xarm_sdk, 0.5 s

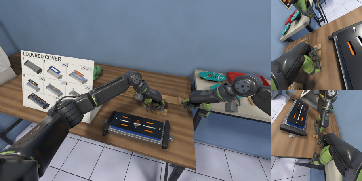R 527 -117 87, 0 0 -100, 35 94 0, 19, tips 17 23 107, 17 70 108, 6 43 74, -10 40 66, -22 39 59. L 568 60 9, -2 -2 -100, -35 94 -1, 12, tips 18 -28 106, 18 -65 107, 6 -43 75, -10 -40 66, -21 -39 60. Base. Camera 105 23 526, 73 22 -64, 28 -96 0
right.set_servo_cartesian([527.2, -117.3, 87.2, -179.9, 0.2, 159.7])
right.set_gripper_position(166)
right.move_thumb(17.2, 23.0, 106.6)
right.move_index(17.1, 70.3, 107.6)
right.move_middle(5.9, 43.2, 73.8)
right.move_ring(-10.0, 40.2, 66.1)
right.move_little(-21.7, 39.3, 59.2)
left.set_servo_cartesian([568.4, 59.9, 9.2, -179.2, -1.8, -159.6])
left.set_gripper_position(103)
left.move_thumb(17.5, -27.7, 106.4)
left.move_index(17.7, -65.3, 107.3)
left.move_middle(6.1, -43.3, 74.5)
left.move_ring(-9.7, -40.2, 66.2)
left.move_little(-21.4, -38.6, 59.6)
base.move(0.0, 0.0, 0.0)

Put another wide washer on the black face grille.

right.set_servo_cartesian([527.2, -117.3, 87.2, -180.0, 0.2, 159.7])
right.set_gripper_position(168)
right.move_thumb(17.2, 22.9, 106.6)
right.move_index(17.1, 70.5, 107.7)
right.move_middle(5.9, 43.3, 74.0)
right.move_ring(-10.0, 40.2, 66.2)
right.move_little(-21.5, 39.3, 59.5)
left.set_servo_cartesian([568.4, 60.0, 9.3, -179.2, -1.8, -159.6])
left.set_gripper_position(34)
left.move_thumb(17.3, -33.2, 106.4)
left.move_index(18.6, -59.1, 107.5)
left.move_middle(6.1, -43.4, 74.2)
left.move_ring(-10.3, -40.2, 66.1)
left.move_little(-21.7, -39.3, 58.9)
base.move(0.0, 0.1, 0.0)
